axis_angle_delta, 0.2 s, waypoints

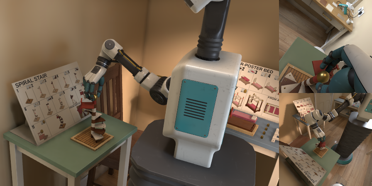R 482 -332 230, 0 1 -100, 26 97 1, 29, tips 15 25 124, 24 69 126, 6 69 125, -10 40 66, -21 39 60. Base. Camera -84 852 872, 26 -87 -42, -94 -33 10

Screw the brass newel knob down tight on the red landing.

position: 0.0 -0.1 0.0; rotation: -0.15 0.23 -0.96 0.1; gripper: 2.3; thumb: 0.0 0.4 0.0; index: 0.0 -0.5 0.0; middle: 0.0 -0.4 0.0; ring: 0.0 0.0 -0.1; little: 0.0 0.0 -0.1
base: 0.0 0.0 0.0
